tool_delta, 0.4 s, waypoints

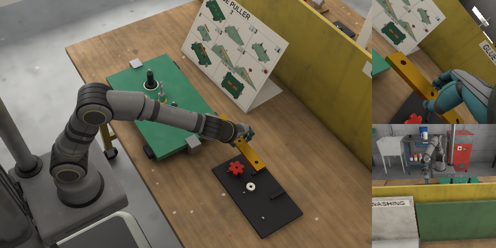R 168 1057 739, 10 99 5, 86 -11 50, 27, tips 13 20 104, 18 59 105, 4 60 105. Base. Camera 1176, 0 79 61, 100 0 0

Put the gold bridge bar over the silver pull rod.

R676451449501501500485t501516496i500490497m500494498 B500500500
